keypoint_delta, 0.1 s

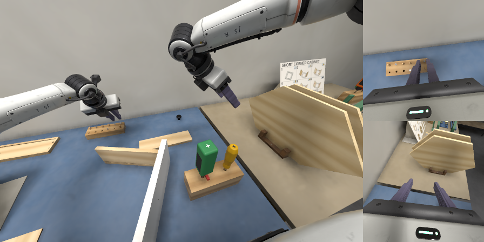R 175 223 402, 66 70 26, 36 0 -93, 72. L -331 375 483, -11 85 52, 95 -6 29, 20. Base. Camera 468, 0 64 77, 100 0 0

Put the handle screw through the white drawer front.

L507507510487499503487494504 B500500500
